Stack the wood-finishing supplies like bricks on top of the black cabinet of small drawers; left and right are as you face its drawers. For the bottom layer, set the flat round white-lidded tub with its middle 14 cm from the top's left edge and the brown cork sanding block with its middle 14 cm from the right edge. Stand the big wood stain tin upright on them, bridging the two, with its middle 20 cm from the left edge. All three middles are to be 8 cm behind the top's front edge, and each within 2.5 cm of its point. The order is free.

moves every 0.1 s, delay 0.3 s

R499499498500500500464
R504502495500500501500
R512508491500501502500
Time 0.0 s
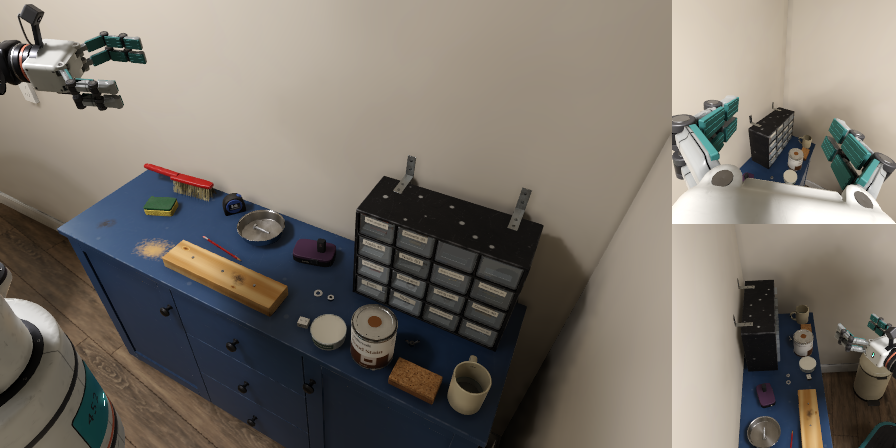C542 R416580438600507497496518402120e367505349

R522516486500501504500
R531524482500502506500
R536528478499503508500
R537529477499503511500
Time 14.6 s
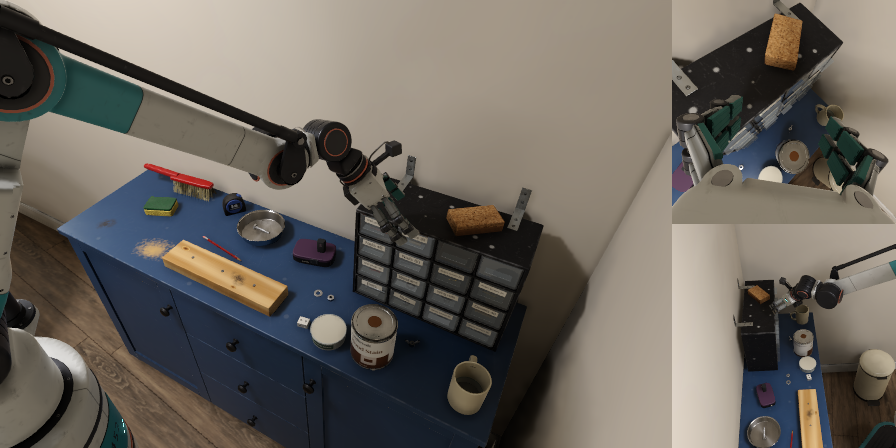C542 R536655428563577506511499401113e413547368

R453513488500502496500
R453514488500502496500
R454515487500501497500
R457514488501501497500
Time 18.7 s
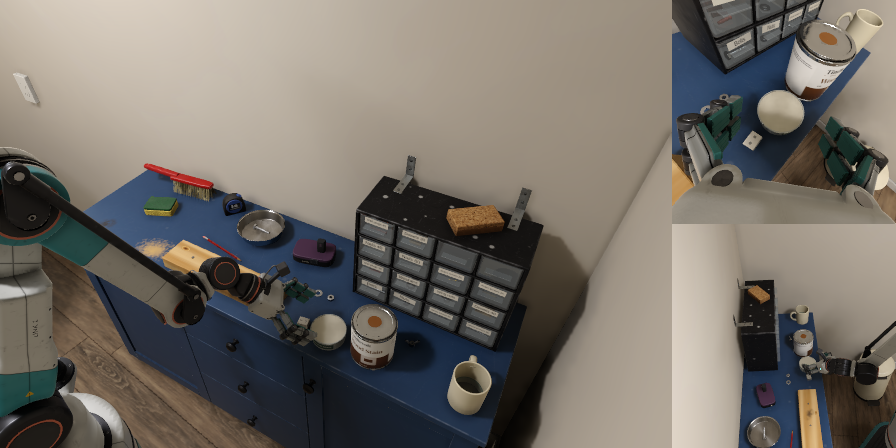C542 R488723416574567504505500400113e396593367

R507507500
R515515501500501499500
R521521502
R523522501500500500487
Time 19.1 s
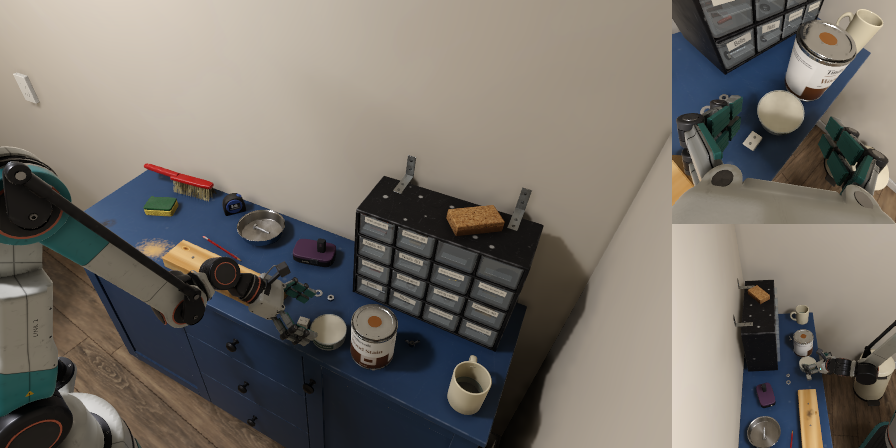C542 R488723416574567504505500400113e396593368

R520519500
R515514499
R508509499
R505505499
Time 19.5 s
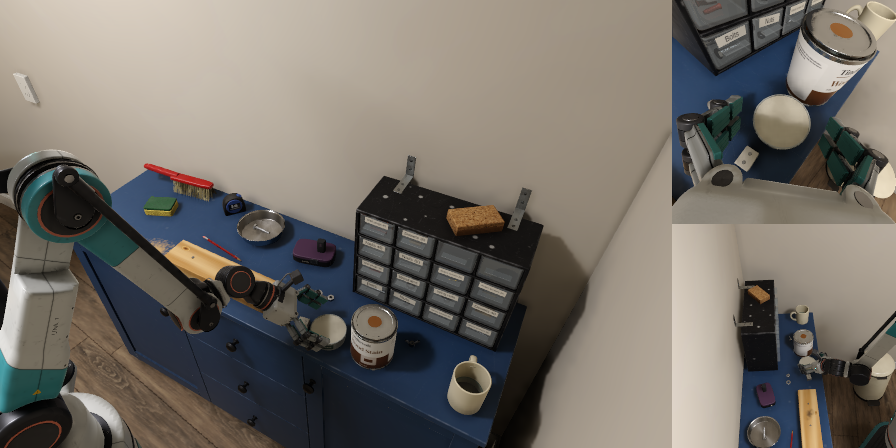C542 R497732418575566504505500400113e407599376

R502501499
hold
R500499499500500500484
hold
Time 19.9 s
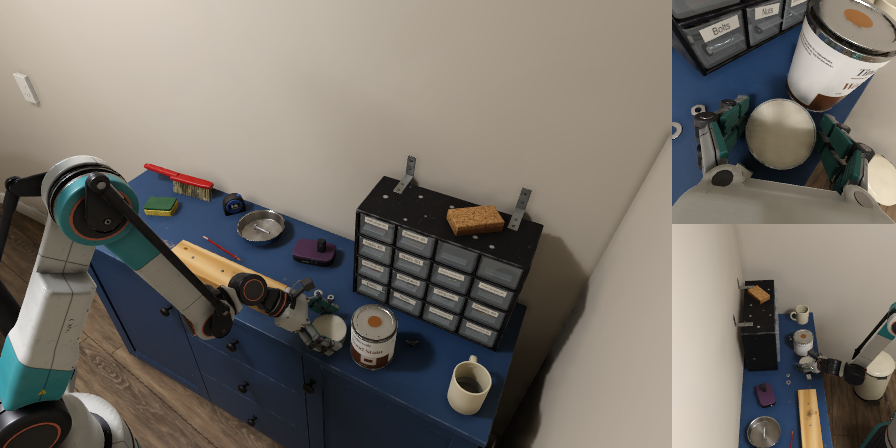C542 R502737418575566504505500400100e413603379

hold
hold
hold
R499498499500500500493
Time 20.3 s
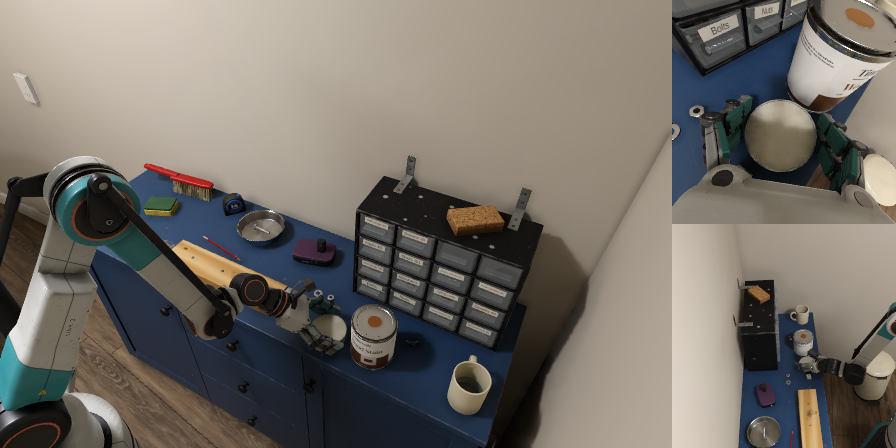C542 R502737418575566504505500400089e413604379

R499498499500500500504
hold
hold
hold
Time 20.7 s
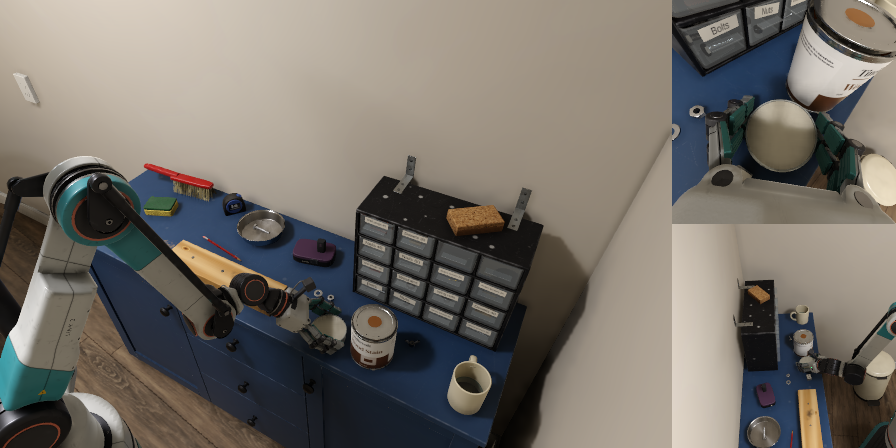C542 R502737418575566504505500400089e413604379

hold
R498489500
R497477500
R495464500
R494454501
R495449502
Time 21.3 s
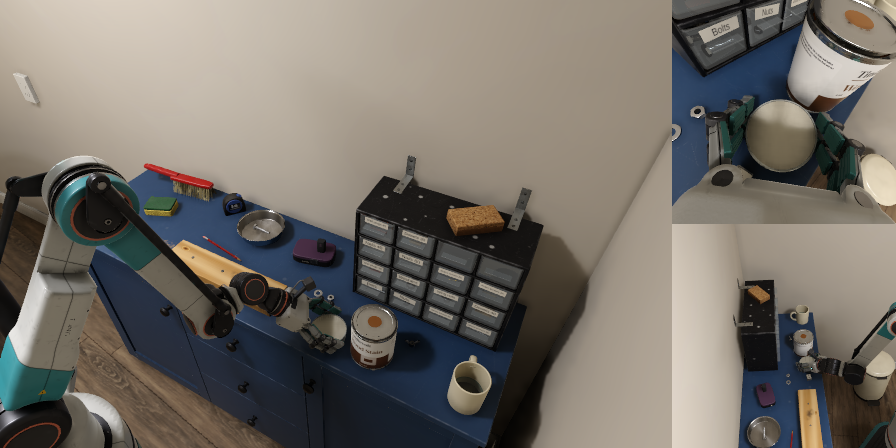C542 R502737418575566504505500400089e412603378

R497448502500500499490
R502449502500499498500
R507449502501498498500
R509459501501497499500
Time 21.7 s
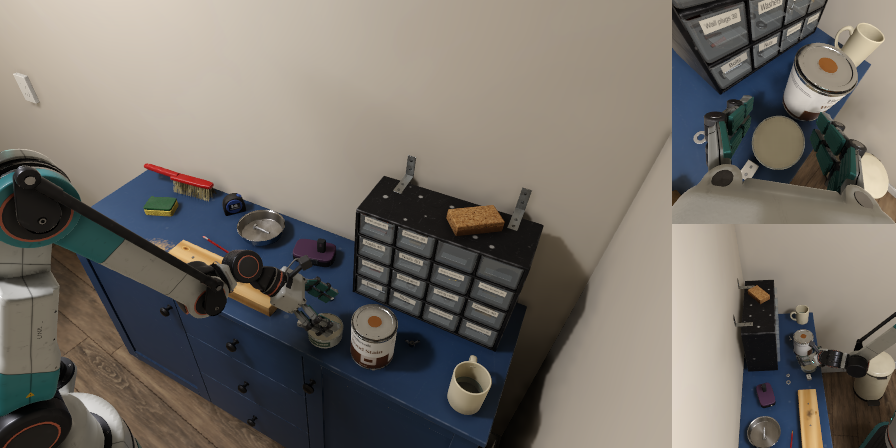C542 R500717419574567503505500400091e397592366

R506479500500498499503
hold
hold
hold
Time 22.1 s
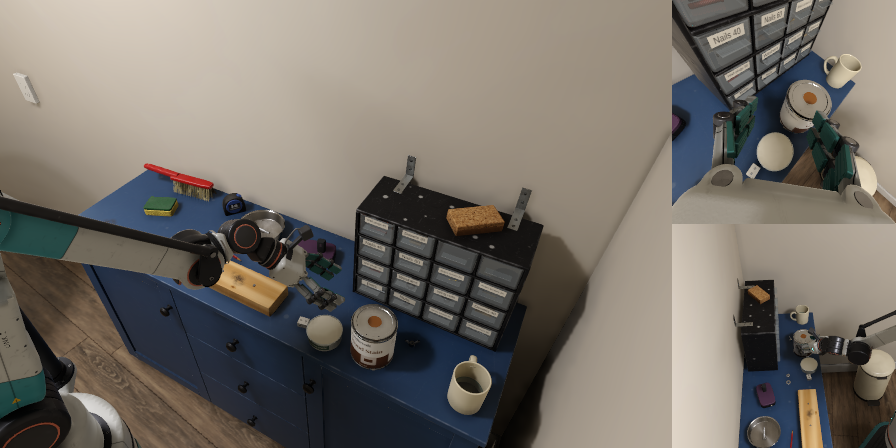C542 R502697420574567505507500400081e385587354

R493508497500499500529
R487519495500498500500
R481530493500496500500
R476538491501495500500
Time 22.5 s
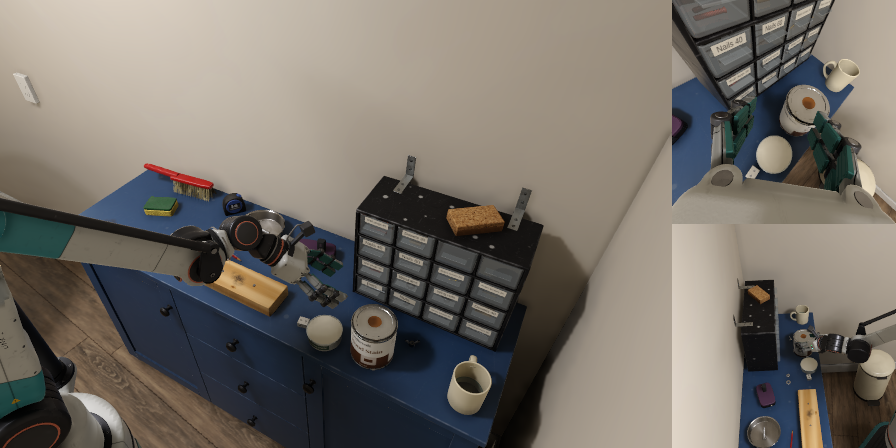C542 R503696420575566505507499400084e384587354

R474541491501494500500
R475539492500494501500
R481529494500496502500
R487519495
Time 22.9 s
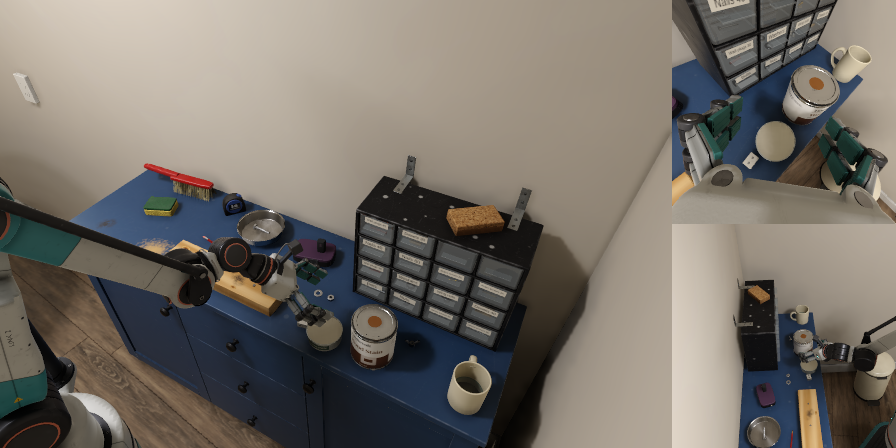C542 R495709417575566510513500401113e388588357

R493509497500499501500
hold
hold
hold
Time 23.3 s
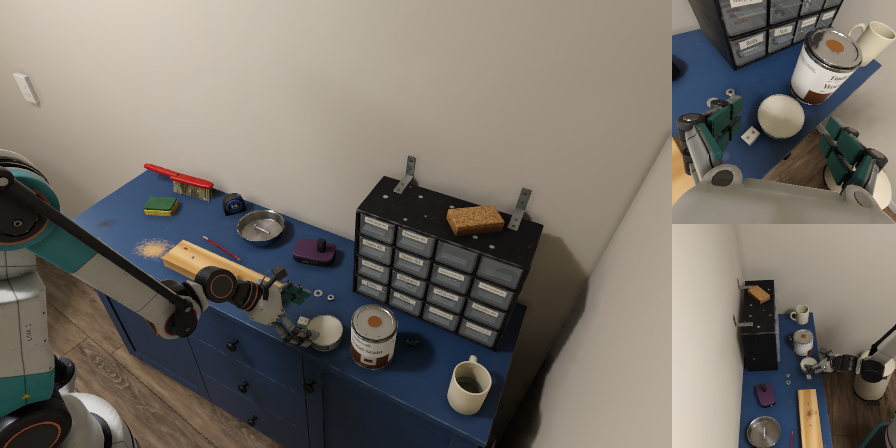C542 R487722415574566515519500402113e395591364

hold
hold
R500499499
hold
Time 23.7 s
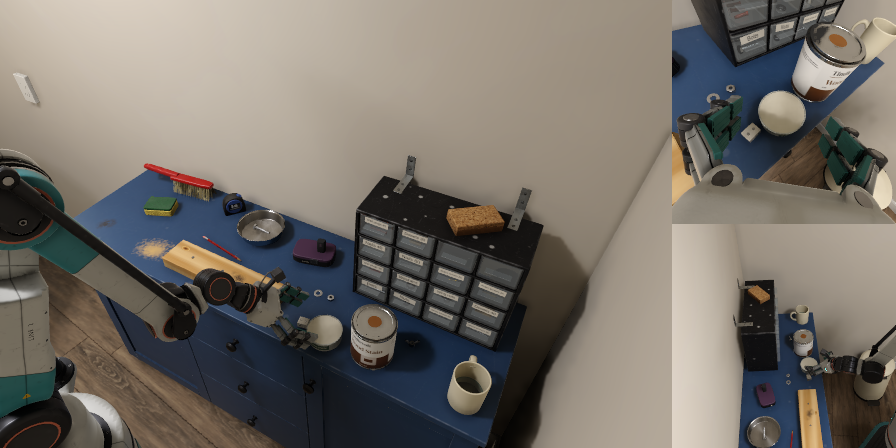C542 R486723415573566515520500402113e396592365

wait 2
R507506500500501500500
R515514502
R521519504
R521521503500500500487
R518518502
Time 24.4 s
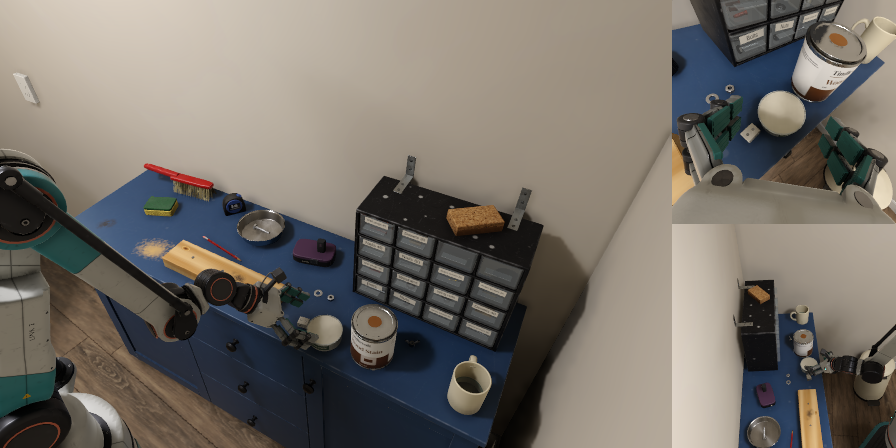C542 R487725415574566514519500402113e398593366

R514513502
R509508501
R505504500
R502501499
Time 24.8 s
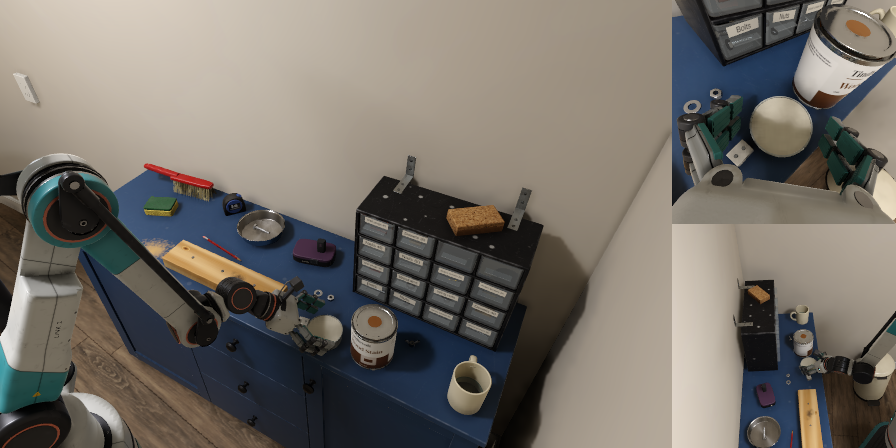C542 R497734417574566514519500402113e410600374

R500499499
hold
R499498499500500500484
hold
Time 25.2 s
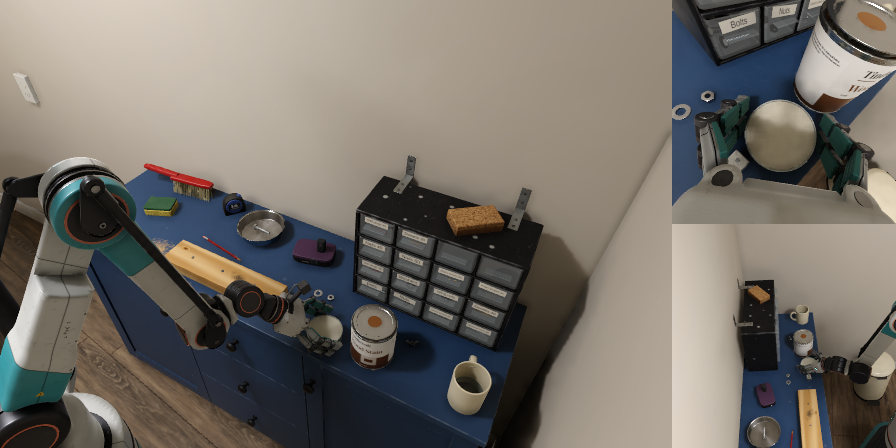C542 R500737417574566514519500402100e413602376

hold
hold
hold
hold
R499499499500500500493
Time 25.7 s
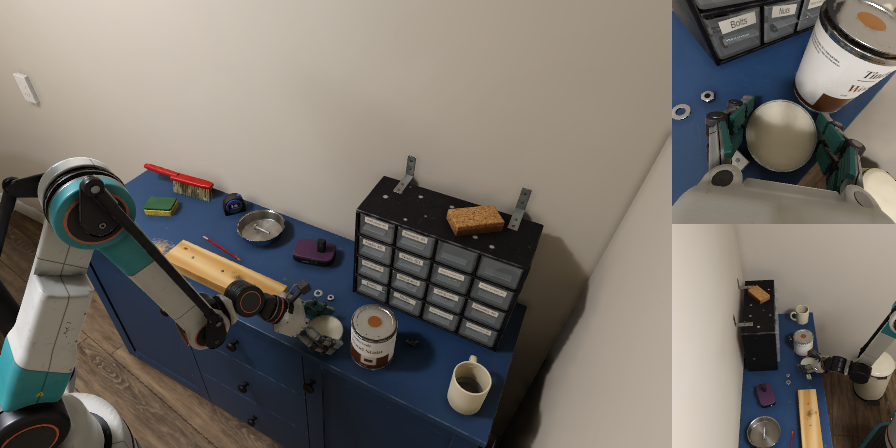C542 R500737417573566514519500402090e413602376

R499499499500500500504
hold
hold
hold
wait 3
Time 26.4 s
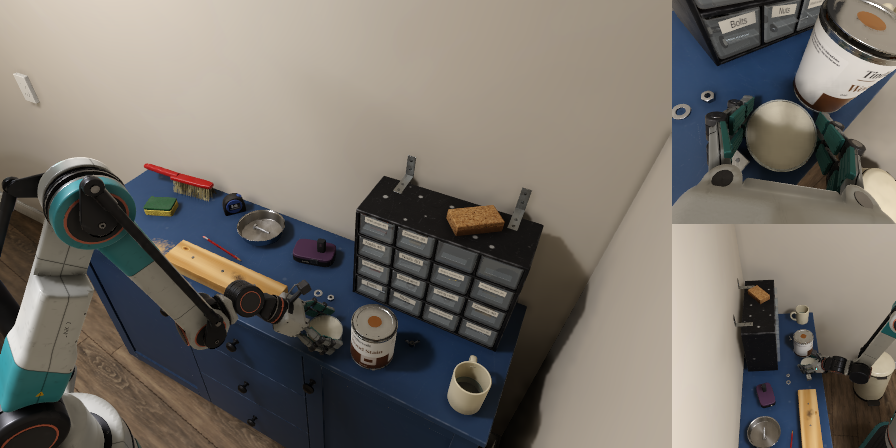C542 R500737417573566514519500402090e413602376

hold
R499488498
R498476497
R497462495
R497451494
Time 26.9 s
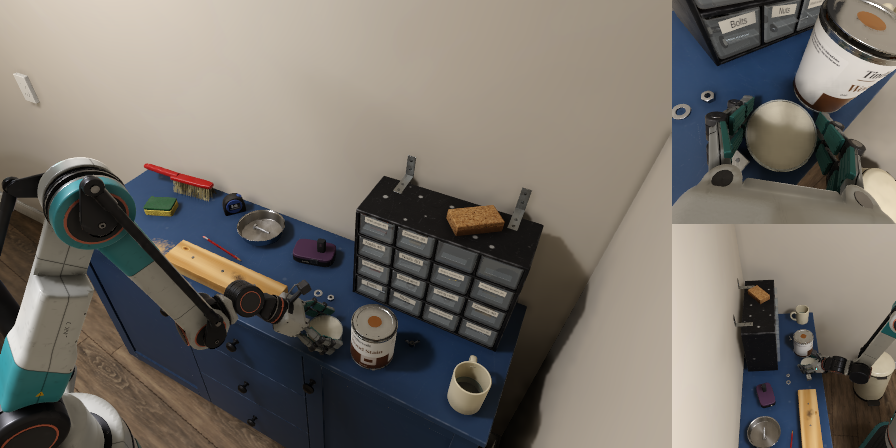C542 R500737417573566514519500402090e413602376

R497446494
R499445496
R503445500
R508446504500498498500
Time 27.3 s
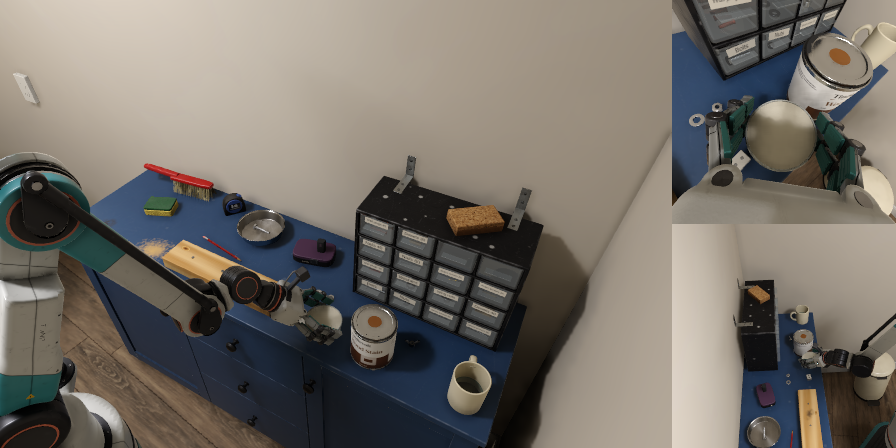C542 R499722416573567514519500402090e400593365

R511447508
R513447510501498499500
R515447510501497499500
R516448510500496499500
